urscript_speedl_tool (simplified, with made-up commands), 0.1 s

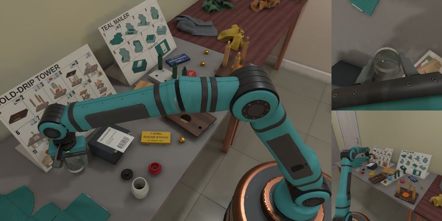R -318 783 495, 0 100 0, -97 0 -23, 57. Camera 821, 0 72 70, 100 0 0

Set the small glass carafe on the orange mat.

speedl(in_tool([0.000, 0.003, -0.040, 0.04, 0.01, 0.00]), a=5)
rq_move(136)
